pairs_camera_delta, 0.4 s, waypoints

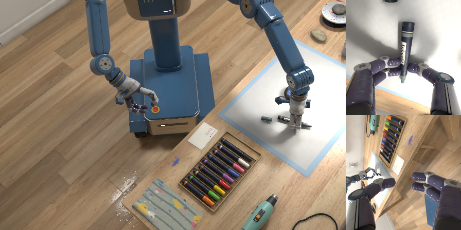R -82 -25 1322, 68 62 39, -69 36 63, 30, tips 0 -24 130, 12 23 131, -12 23 131. L 484 34 1414, 19 69 70, 39 -71 59, 10, tips 0 15 129, 12 -12 131, -12 -12 130. Camera 1984, -8 -55 -83

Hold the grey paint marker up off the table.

R: position x=-1 y=-1 z=-5 rotation rx=+0.3 ry=-0.4 rz=+0.3 grip=+1 thumb thumb_x=+0 thumb_y=+0 thumb_z=+0 index index_x=+0 index_y=+0 index_z=+0 middle middle_x=+0 middle_y=+0 middle_z=+0 | L: position x=-120 y=-45 z=-43 rotation rx=+3.0 ry=-22.0 rz=-9.4 grip=-10 thumb thumb_x=+0 thumb_y=-13 thumb_z=-7 index index_x=+0 index_y=+12 index_z=-6 middle middle_x=+0 middle_y=+11 middle_z=-6
